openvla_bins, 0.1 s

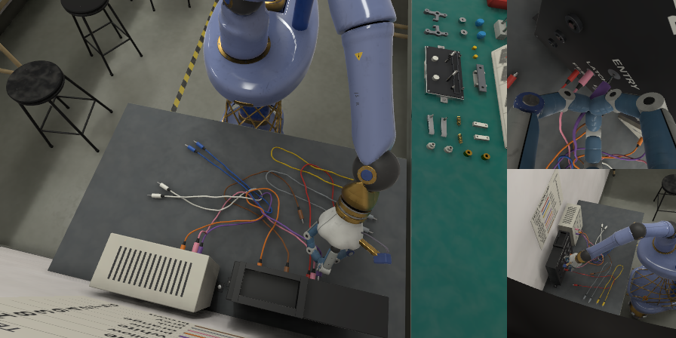R 144 202 617, -24 80 55, -95 -8 -29, 0, tips 0 -9 133, 5 3 130, -6 6 134. Base. Camera 809, 2 -39 -92

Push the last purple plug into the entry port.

127 129 127 128 128 128 0 128 128 128 128 128 128 128 128 128 128 128 128
